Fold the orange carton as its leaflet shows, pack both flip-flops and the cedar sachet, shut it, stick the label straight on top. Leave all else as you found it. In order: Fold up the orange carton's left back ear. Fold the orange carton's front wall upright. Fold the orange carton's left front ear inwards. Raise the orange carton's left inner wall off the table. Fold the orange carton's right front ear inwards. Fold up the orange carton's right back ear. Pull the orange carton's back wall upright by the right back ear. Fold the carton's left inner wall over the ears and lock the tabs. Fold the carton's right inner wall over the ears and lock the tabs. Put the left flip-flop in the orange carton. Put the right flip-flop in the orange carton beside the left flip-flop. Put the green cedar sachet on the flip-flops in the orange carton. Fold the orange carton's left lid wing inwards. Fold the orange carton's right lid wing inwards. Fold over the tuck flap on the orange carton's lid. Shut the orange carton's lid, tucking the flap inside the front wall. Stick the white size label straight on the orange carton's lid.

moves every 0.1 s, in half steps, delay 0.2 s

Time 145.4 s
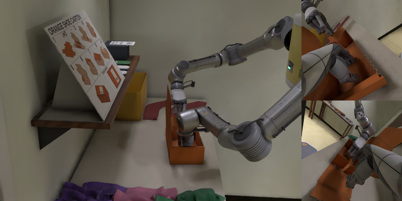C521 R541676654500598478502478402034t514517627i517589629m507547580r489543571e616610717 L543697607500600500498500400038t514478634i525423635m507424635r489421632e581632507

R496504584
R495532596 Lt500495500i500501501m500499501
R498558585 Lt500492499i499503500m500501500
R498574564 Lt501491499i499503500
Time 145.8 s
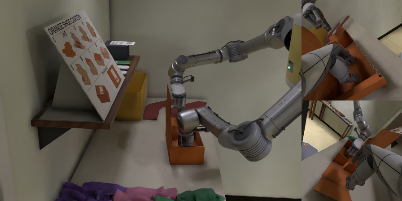C521 R540673665500597478502478403038t513513628i517589629m507547580r489543571e618608720 L543697607500600500498500400039t514478634i525423634m507423634r489421632e581632507

R497580547 Lt501491499
R498574521e479526474 Lt500492499
R499560497 Lt500493499i500502500m500499500
R498532477
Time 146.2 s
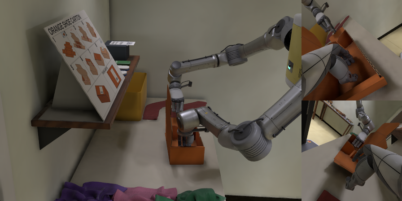C521 R540687680500597477502477403039t513513628i517588629m507547580r489543571e616613716 L543697607500600500498500400038t514478634i525423635m507424634r489421632e581632507

R502506465 Lt500492499
R501492469 Lt501491499i499503500m500500501
Lt501490499
Lt501489499i499504500m500501500
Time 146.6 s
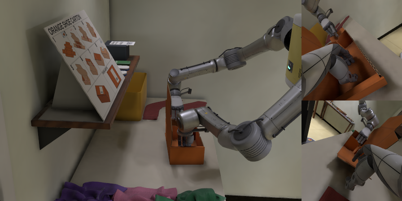C521 R540694677500597477502477403039t513513628i517588629m507547580r489543571e614616713 L543697607500600500498500400039t514478633i525423634m507424634r489421632e581632507

Lt501490499
R498500499 Lt501490499
hold
R498500499
R496502499 Lt501491499i500503500
hold
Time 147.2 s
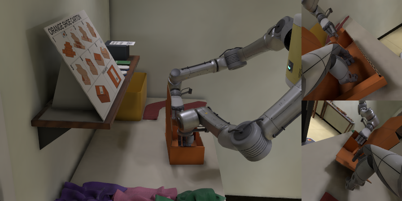C521 R540694675500597478502478403039t513513628i517589629m507547580r489543571e615616713 L543697607500600500498500400039t514478633i525423634m507424634r489421632e581632507

hold
hold
R499492487t501503497i500497497 Lt501491499
R500484476t502506495i500495495 Lt501491499
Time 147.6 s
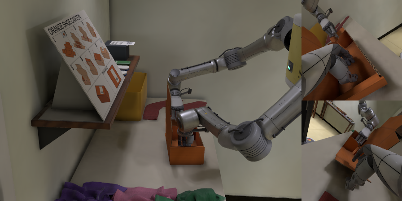C521 R540694675500597478502478403039t513513628i517589629m507547580r489543571e614616713 L543697607500600500498500400038t514478633i525423634m507424634r489421632e581632507

R500482471i500495495 Lt501491499m500499500
R502484472i500495497 Lt501491499
R502484472i500495499
R501484474i500496500
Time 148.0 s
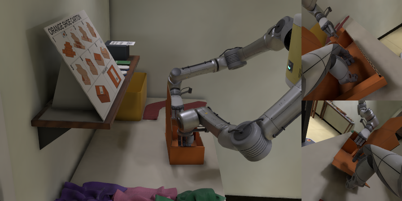C521 R540691671500598478502478402030t514519623i517583624m507547580r489543571e615616714 L543697607500600500498500400039t514478633i525423634m507424634r489421632e581632507

R497490486t499497503i500495500 Lt501490499
R494498498i500495500 Lt501490499i499504500m500501500
Ri500495500 Lt501490499
Ri501495500 Lt501489499
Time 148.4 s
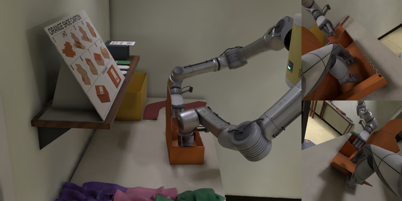C521 R540688667500598478502478402029t514517623i517578624m507547580r489543571e616615714 L543697607500600500498500400039t514478633i525423634m507424634r489421632e581632507

R499500502i501495500 Lt501490499
Ri501495500
R496502502i500495500
Ri500495500 Lt501491499i500503500m500499500
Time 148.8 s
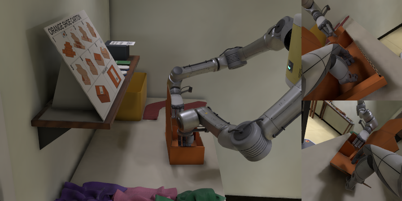C521 R539689668500597478502478403028t514515626i518571624m507547580r489543571e615615714 L543697607500600500498500400038t514478633i525423634m507425634r489421632e581632507

Ri500495500
R499500502i501495500
R497502505i501495500
R496502507i501495500 Lt501490499i499504500
